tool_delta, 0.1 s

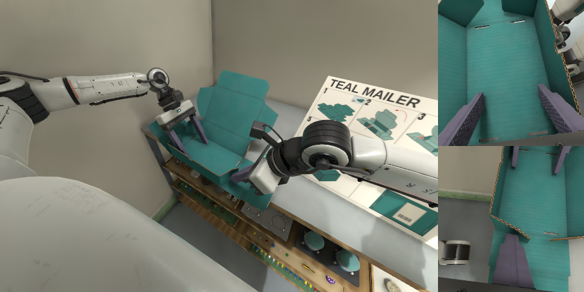R 52 380 237, -43 85 31, 59 1 81, 0. L -87 406 385, 41 86 -30, -59 0 -81, 90. Base. Head 28 46. Camera 1225, 0 72 70, 100 0 0

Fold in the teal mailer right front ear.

R526513516499501500501 L493501510500499500501
